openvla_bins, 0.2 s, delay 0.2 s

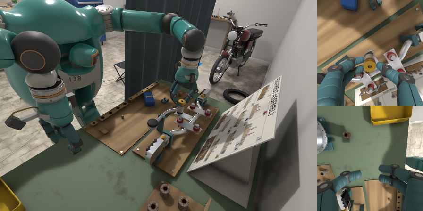R -233 99 437, -9 81 58, -80 -41 45, 34, tips 0 -26 130, 12 25 131, -12 25 130. L 95 -21 699, -9 81 57, 93 -14 33, 27, tips 0 23 145, 12 -22 147, -12 -22 147. Base. Camera 1346, 9 -81 -57

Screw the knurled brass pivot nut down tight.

128 128 128 128 128 128 69 128 128 128 128 128 128 128 128 128 127 128 128 136 59 79 58 128 128 128 128 128 128 128 128 128 128 128 128
